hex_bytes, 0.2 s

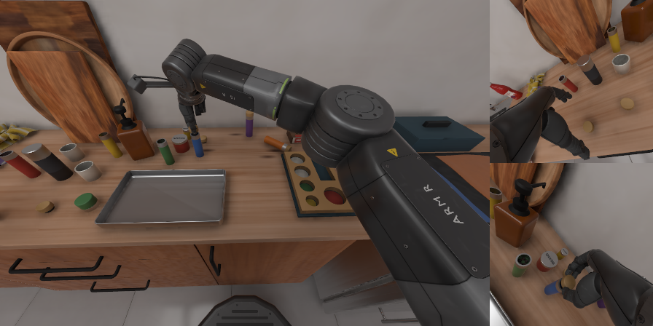R -167 288 454, 0 100 0, -37 0 93, 22, tips 15 27 124, 24 64 125, 6 65 125, -10 43 56, -22 42 51. L -649 302 201, 1 100 -1, 25 -1 -97, 96, tips 15 12 123, 24 -105 124, 6 -106 125, -10 -40 67, -21 -39 60. Base. Head 0 37. Camera 410, 0 71 71, 100 0 0

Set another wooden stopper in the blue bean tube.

804802846800800800EC4800800800800800800800800800800800800800800800800800800800800800000800800800800800800800800800800800800800800800800800800800800
